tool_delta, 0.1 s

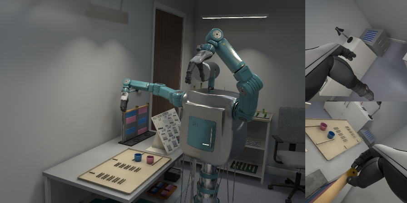R -205 467 2098, 0 100 -1, -21 -1 -98, 24, tips 15 26 124, 21 66 126, 4 65 126. L 202 125 1237, 0 100 0, 70 0 71, 96, tips 15 12 123, 21 -106 124, 4 -106 125. Base. Camera 750, 1 18 98, 100 -4 0

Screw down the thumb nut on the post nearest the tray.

R500499500500500511483t500504500i500500499m500494499 L500500500 B500500500
